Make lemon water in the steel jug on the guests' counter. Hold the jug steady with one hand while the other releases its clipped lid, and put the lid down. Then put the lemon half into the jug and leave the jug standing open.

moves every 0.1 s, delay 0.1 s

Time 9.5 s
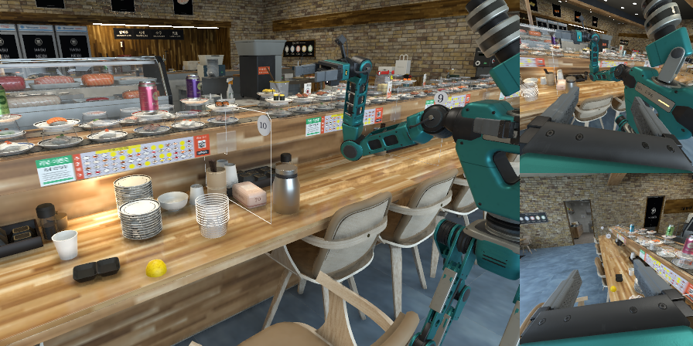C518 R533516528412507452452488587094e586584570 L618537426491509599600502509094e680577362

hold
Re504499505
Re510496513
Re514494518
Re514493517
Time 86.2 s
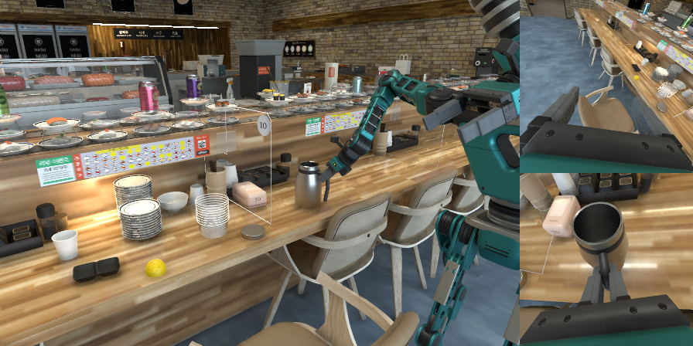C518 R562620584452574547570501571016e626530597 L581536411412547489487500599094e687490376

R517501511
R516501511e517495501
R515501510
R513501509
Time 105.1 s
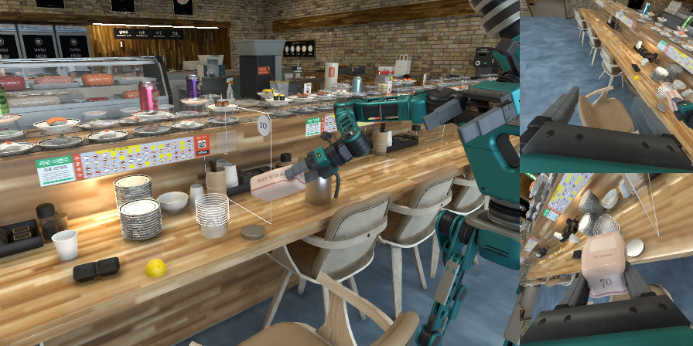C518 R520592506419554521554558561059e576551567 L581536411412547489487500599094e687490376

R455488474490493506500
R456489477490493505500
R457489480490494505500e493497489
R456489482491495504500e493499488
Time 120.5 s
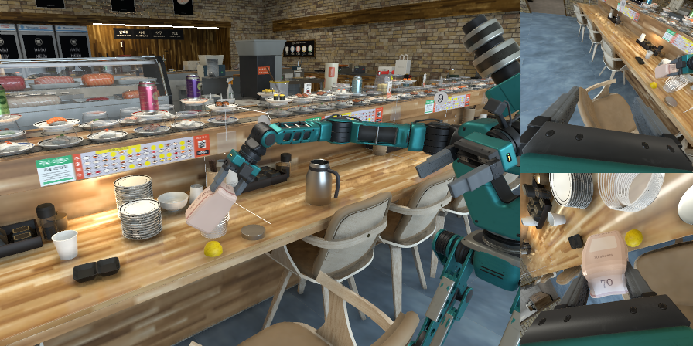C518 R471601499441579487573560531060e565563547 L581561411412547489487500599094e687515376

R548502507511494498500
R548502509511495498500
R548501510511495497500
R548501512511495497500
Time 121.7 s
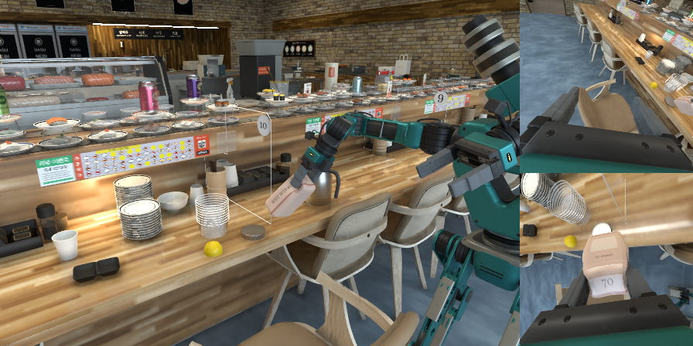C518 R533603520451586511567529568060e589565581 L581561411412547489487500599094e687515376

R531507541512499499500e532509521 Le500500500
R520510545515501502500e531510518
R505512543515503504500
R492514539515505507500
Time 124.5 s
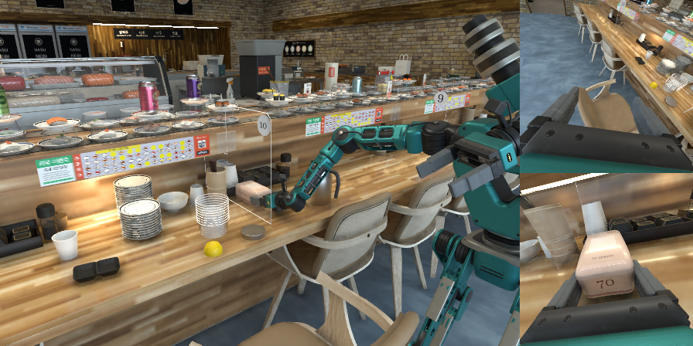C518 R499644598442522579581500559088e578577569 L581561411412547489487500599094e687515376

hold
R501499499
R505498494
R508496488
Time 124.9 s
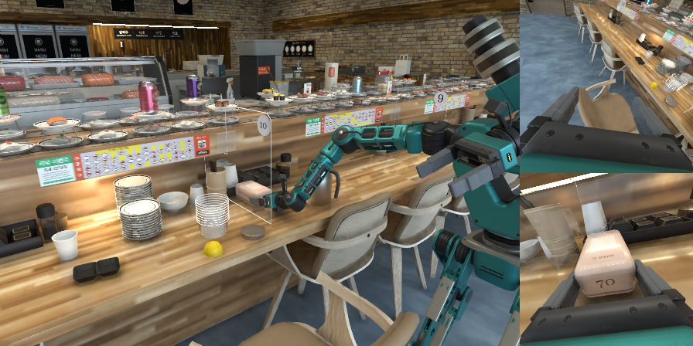C518 R500644597442522579581500559094e578577569 L581561411412547489487500599094e687515376

R510495486
R510495487
R510496487
R509496488
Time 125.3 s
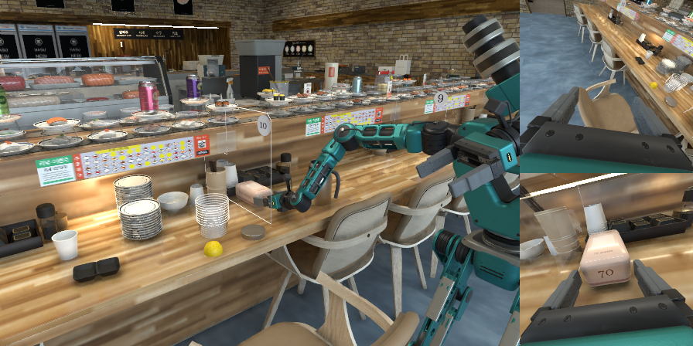C518 R504642591442523579581500559094e580575571 L581561411412547489487500599094e687515376

R505498493
hold
hold
hold
R508492492497498498492
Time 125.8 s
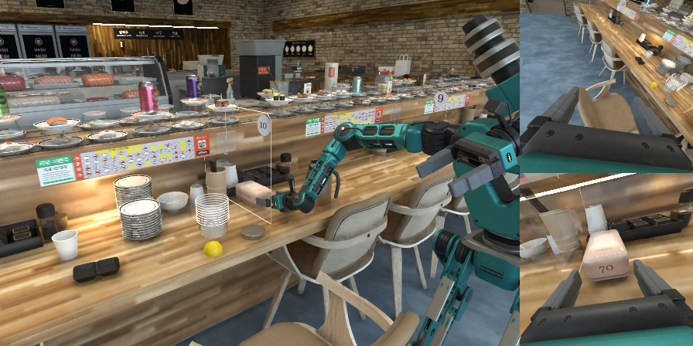C518 R506641589442522579581500559094e580575572 L581561411412547489487500599094e687515376

R517484483495497496500
R524477476494496495500
R527475470493495494500
R528474467492494493500
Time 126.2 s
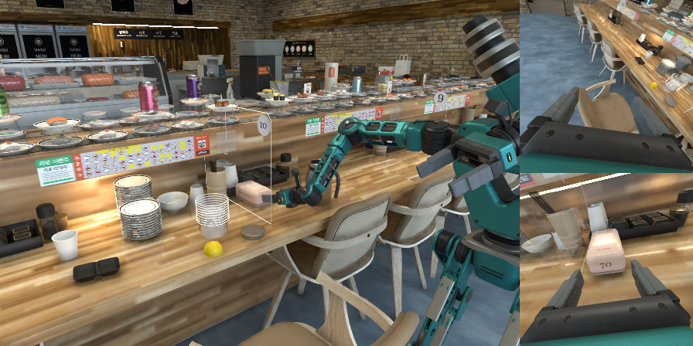C518 R513635582441531574578499563086e586571579 L581561411412547489487500599094e687515376

R528475464492493492500
R526478460492492491500
R523482456492490491500
R519486455492488490500e506501503
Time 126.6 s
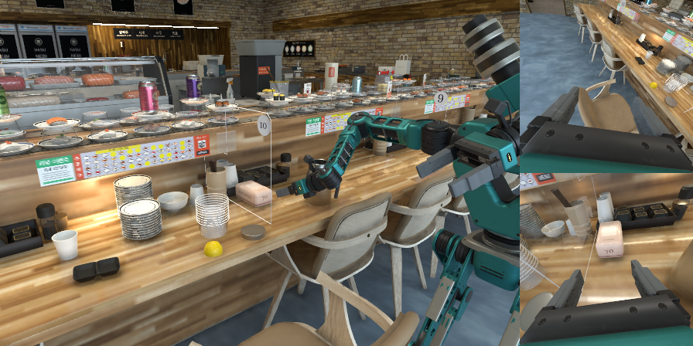C518 R524624566438546563571499571086e596567586 L581561411412547489487500599094e687515376

R516490454493486490500e501502500
R511493452494486491500e493501495
R505495451494486491500
R494498451495485492500
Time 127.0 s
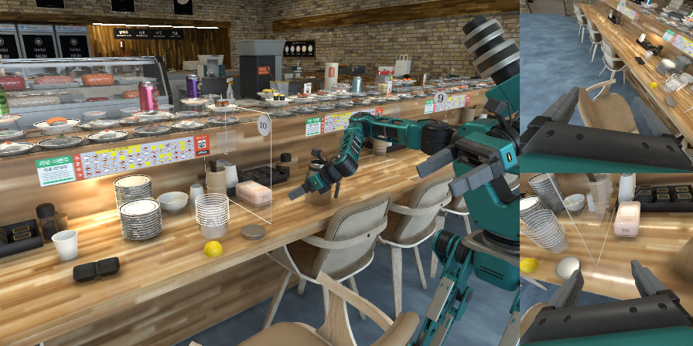C518 R531619545435561544555499584086e596567586 L581560411412547489487500599094e687516376

R483500451495486494500
R472502456497488495500
R464504462498490497500e472499474
R459506467499491499500e474497474
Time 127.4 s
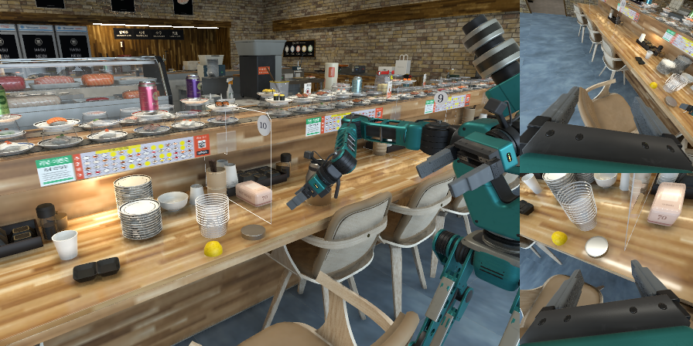C518 R524619524434570526536500593086e585568578 L581561411412547489487500599094e687516376

R456506471500491500500e478498473
R454506474500492500500e480500473
R452507478499492500500e483501474
R451507482499492500500e485501475
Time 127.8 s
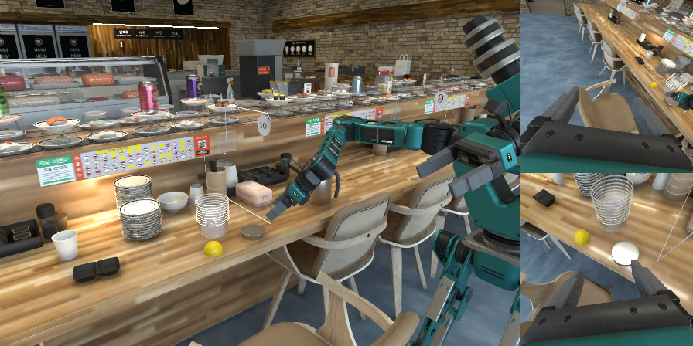C518 R505622511432572517524500597086e575567566 L581561411412547489487500599094e687515376

R450507486500492501500
R448507490500492501500
R448508494500492500500
R453510496500493500500
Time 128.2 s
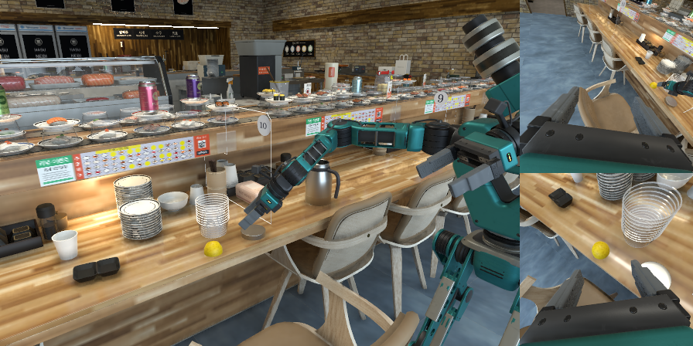C518 R483625504431572508512500599086e568568553 L581561411412547489487500599094e687515376

R460513497500494501500
R475517499500496501500
R489518501
R497511502
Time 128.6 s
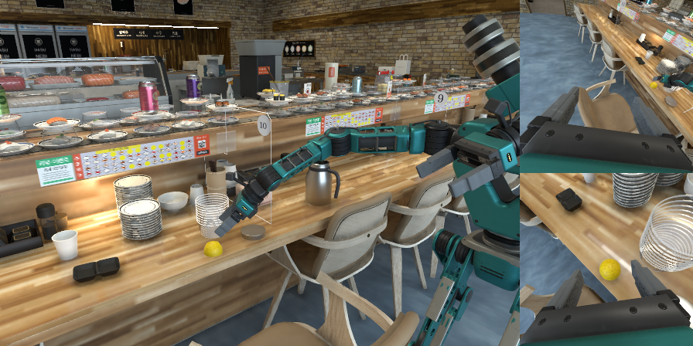C518 R466631502431572502503500600086e564572540 L581561411412547489487500599094e687515376

R499504501
hold
hold
R495510501500500500495
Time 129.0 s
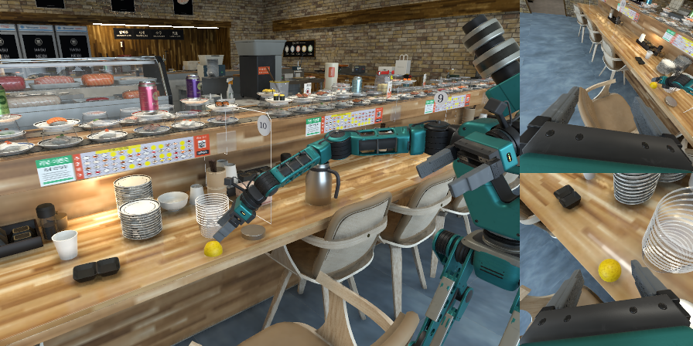C518 R465634502431572502503500600086e563574539 L581560411412547489487500599094e687515376

R491520502
R491522501500500500495
R493518500500500500495
R494515500
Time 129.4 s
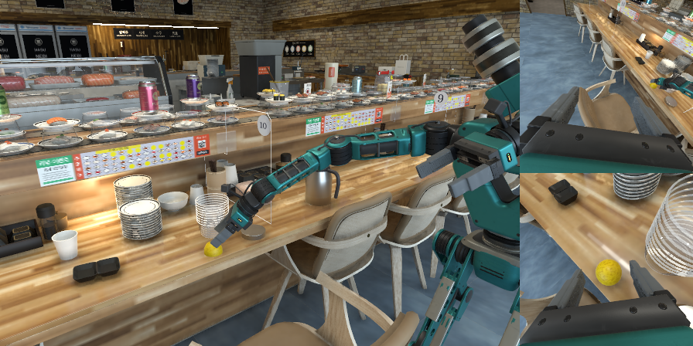C518 R462640503431572502503500600081e563578533 L581561411412547489487500599094e687515376

R495514500500500500495
R495513500
R496512500
R498508500
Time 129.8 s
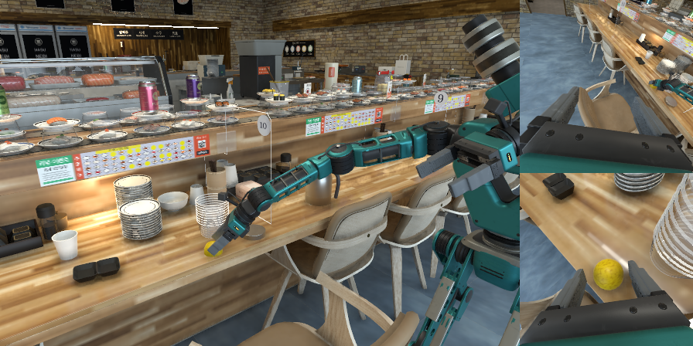C518 R460647503431572502503500600076e563584526 L581560411412547489487500599094e687515376

hold
hold
R500500500500500500495
hold
R500500500500500500495
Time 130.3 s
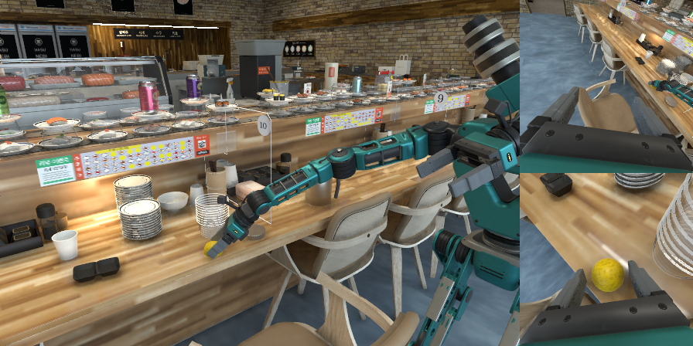C518 R459649503431572502503500600076e564585523 L581561411412547489487500599094e687515376

hold
R500500500500500500495
hold
R500500500500500500495
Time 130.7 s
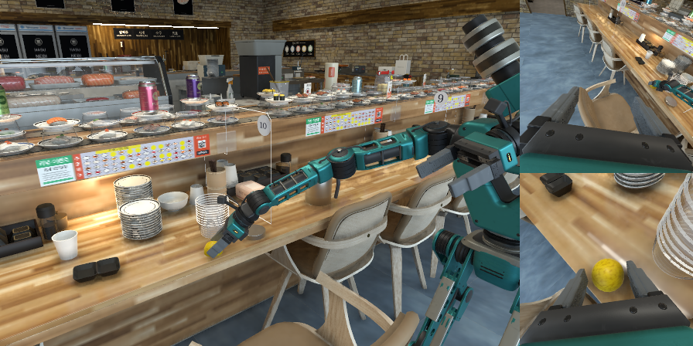C518 R459649503431572502503500600071e564585523 L581561411412547489487500599094e687515376

R500500500500500500495
R500500500500500500495
R500500500500500500495
R500500500500500500495
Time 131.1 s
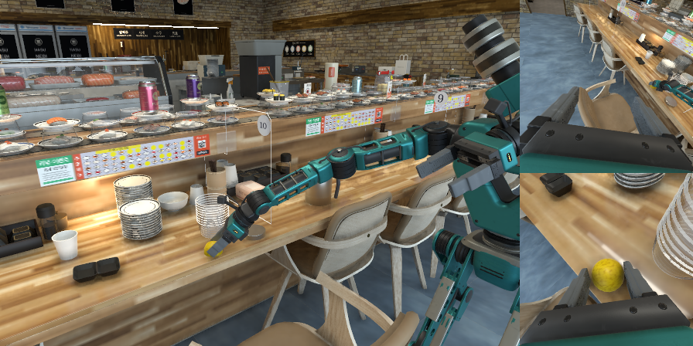C518 R459649503431572502503500600059e564585523 L581561411412547489487500599094e687515376

R500500500500500500495
R500500500500500500495
R500500500500500500495
hold
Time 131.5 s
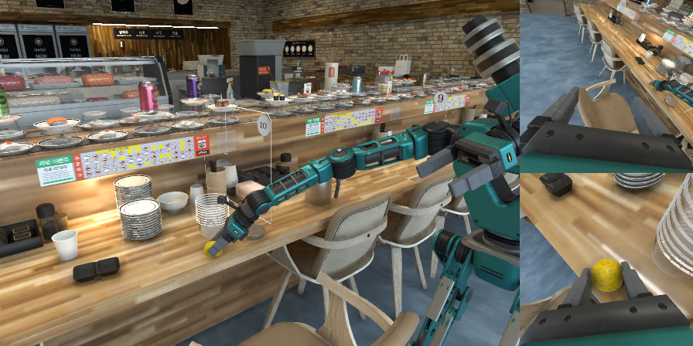C518 R459649503431572502503500600053e564585523 L581561411412547489487500599094e687515376

R500500500500500500495
R500498500500500500504
R500491500
R500484500
R500483500
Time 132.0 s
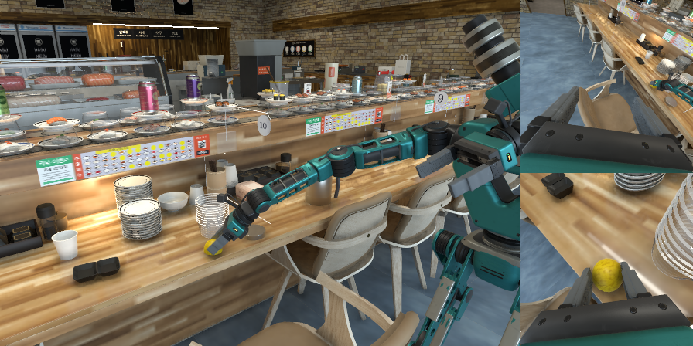C518 R459646503431572502503500600051e563584525 L581561411412547489487500599094e687515376

R500485500
R500491500500500500504
hold
hold
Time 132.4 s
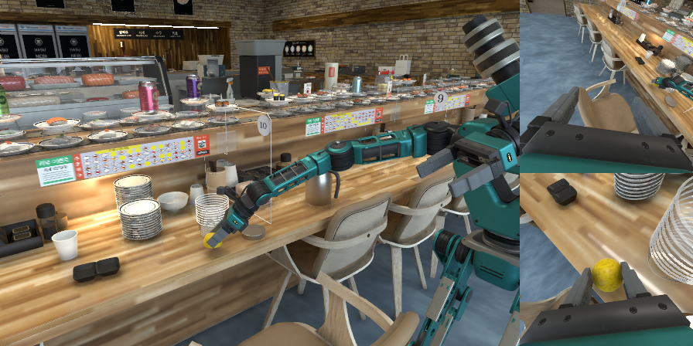C518 R459641503431572502503500600051e563581528 L581561411412547489487500599094e687515376

R499499500
R500496500e499493499 L500496500e500496500
R500490500e499486500 L500489500e500489500
R500482500e500481500 L500482500e500483500
R500477500e500478502 L500477500e501479501
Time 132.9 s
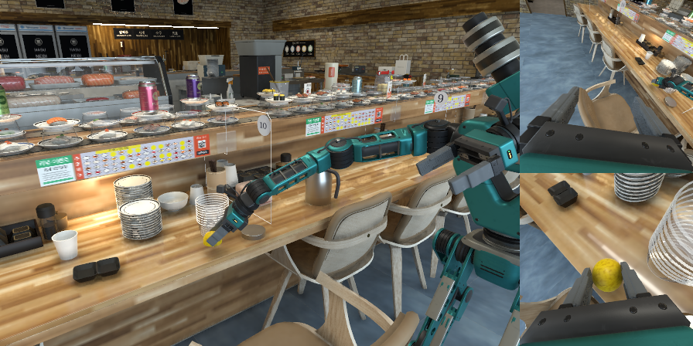C518 R459639503431572502503500600051e563578528 L581558411412547489487500599094e687513376

R500475500e500478503 L500476500e502478501
R500477500e500479503 L501477500e501479501
R500480500e500480501 L500479500e500480500
R500481500e500480500 L500481500e499480500
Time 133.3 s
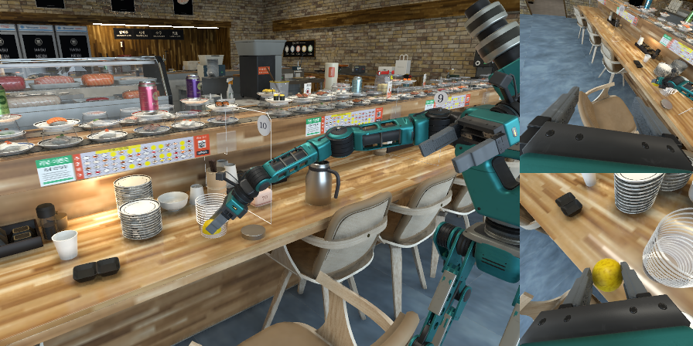C518 R459629503431572502503500600051e562568529 L581548411412547489487500599094e688504377

R500481500e500480500 L500482500e499480500
R500480500e500480500 L500481500e500480500
R500480500e500480500 L500481500e500481500
R500481500e500481500 L500481500e500481500
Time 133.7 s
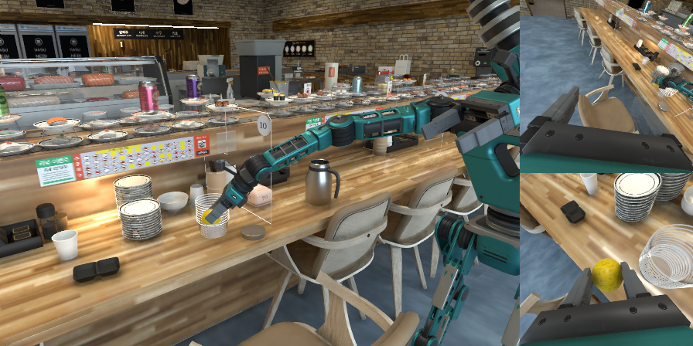C518 R459620503431572502503500600051e562559529 L581539411412547489487500599094e688495377

R500482500e500482500 L500481500e500481500
R500485500e500483499 L500485500e498482499
R500491499e501488497 L500491500e497487498
L500498500
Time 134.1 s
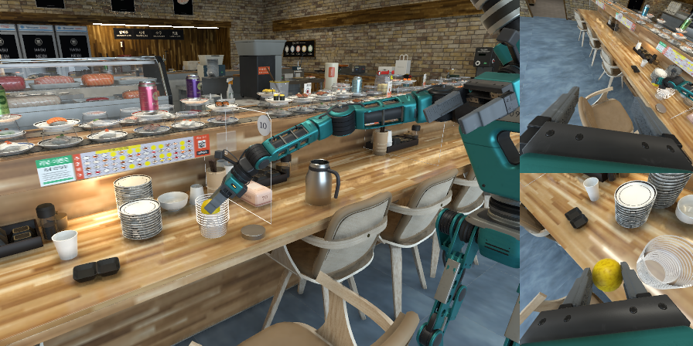C518 R459612503431572502503500600051e563551529 L581531411412547489487500599094e688487377

hold
hold
hold
hold
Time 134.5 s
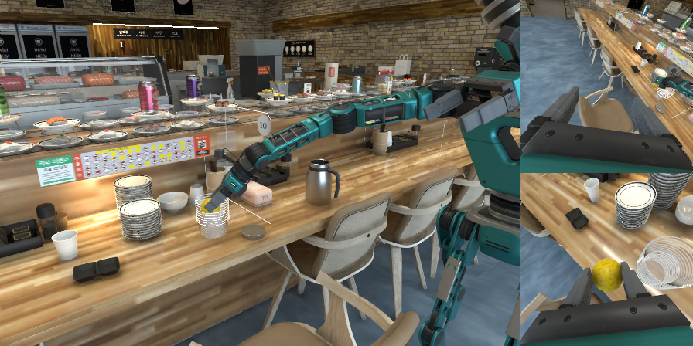C518 R459612503431572502503500600051e563550528 L581531411412547489487500599094e687485376

R513498505500502500500
R527496511500504500500
R539495516500506500500
R545495517500507500500
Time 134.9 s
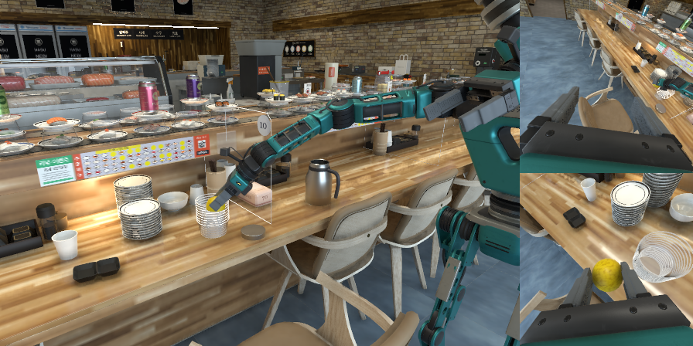C518 R465611505431572504506500600051e563546537 L581531411412547489487500599094e687485376

R547495519500507500500
R548495521500508500500
R549494523500509499500
R548493524500508499500
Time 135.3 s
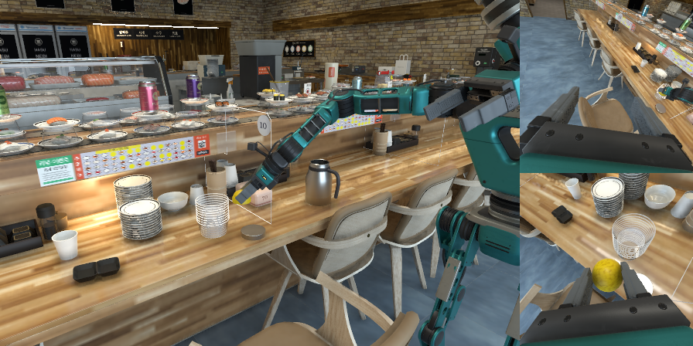C518 R485608513431571512517500599051e570542557 L581531411412547489487500599094e687485376

R546492525500508500500
R545492527500508500500
R545492529501508499500
R544491531501509499500
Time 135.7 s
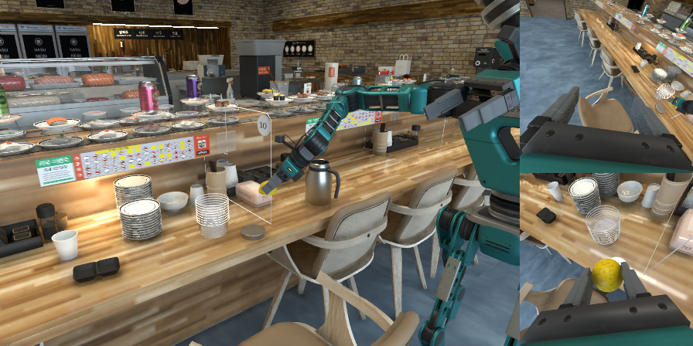C518 R506605524433572519529501596051e579540572 L581531411412547489487500599094e687485376

R542491533500509500500
R540491536500508500500
R537491540501508500500
R534492543501509499500e541497526 Le500500500
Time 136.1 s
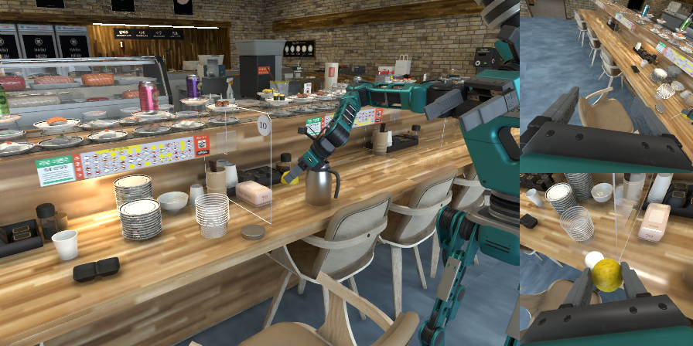C518 R525601538436572528540501591051e593537584 L581531411412547489487500599094e687485376

R530492545500509499500
R526492546500508500500
R525493548500508500500
R523492548500508500500e550495513
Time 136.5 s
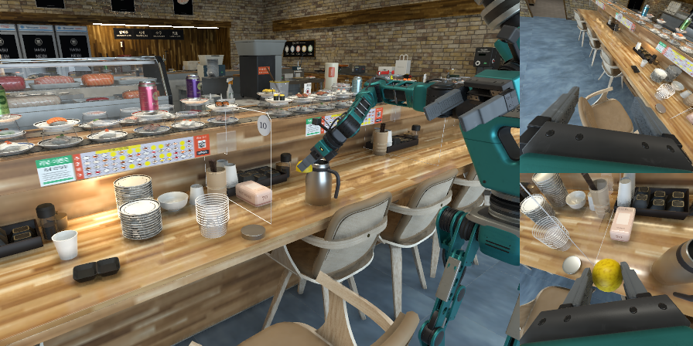C518 R539597557440572536552500586051e613535595 L581531411412547489487500599094e687485376

R522493549501508500500e549496509
R522496549500508500500e547492505
R522498549500508500500e543493501
R522501549501509500500e540494500
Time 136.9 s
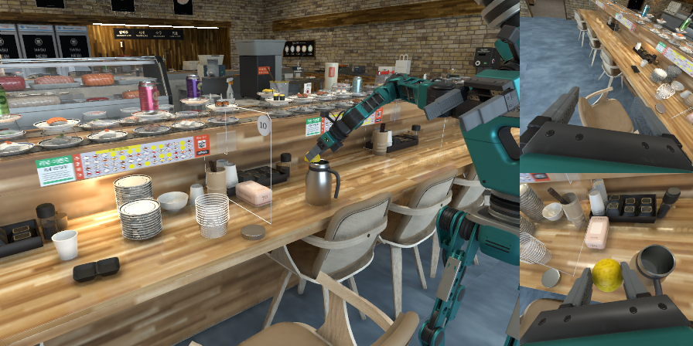C518 R549595579445572542562501579051e635532599 L581531411412547489487500599094e687485376

R520504548500508500500e532494497
R519506545500507500500e526494496
R514509532500505500500e516500497
R507512517501503500500
